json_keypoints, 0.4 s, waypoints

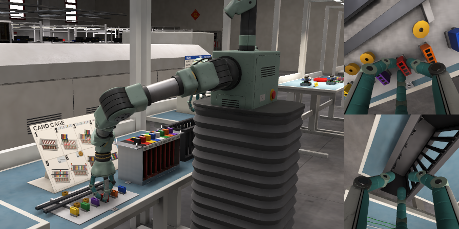R 466 -390 251, 1 0 -100, 100 -2 1, 30, tips 0 -23 147, 20 12 146, -20 11 147. L 414 400 25, 1 0 -100, -1 -100 0, 19, tips 0 19 147, 14 -9 147, -13 -9 148. Base. Camera -562 1376 627, 55 -81 -20, -83 -56 2
{"right": {"points": [465.2, -390.2, 370.6, 441.2, -389.1, 250.4, 491.2, -390.0, 250.8], "thumb": [0.0, -23.0, 146.5], "index": [19.8, 11.7, 146.1], "middle": [-20.1, 11.3, 146.7]}, "left": {"points": [413.3, 400.1, 144.5, 413.8, 380.3, 24.6, 414.3, 418.9, 24.4], "thumb": [0.0, 19.0, 147.1], "index": [14.4, -9.1, 147.1], "middle": [-13.4, -8.6, 147.8]}, "base": [0.0, 0.0, 0.000]}

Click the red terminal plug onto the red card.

{"right": {"points": [465.3, -390.0, 370.6, 441.2, -389.0, 250.4, 491.4, -389.8, 250.8], "index": [19.1, 11.6, 146.3], "middle": [-20.4, 11.4, 146.8]}, "left": {"points": [413.3, 400.3, 144.2, 414.0, 389.5, 24.2, 414.2, 410.0, 24.2], "thumb": [0.0, -0.7, 137.2], "index": [-7.5, 4.7, 132.6], "middle": [8.5, 4.9, 132.5]}, "base": [-0.2, -0.2, 0.000]}
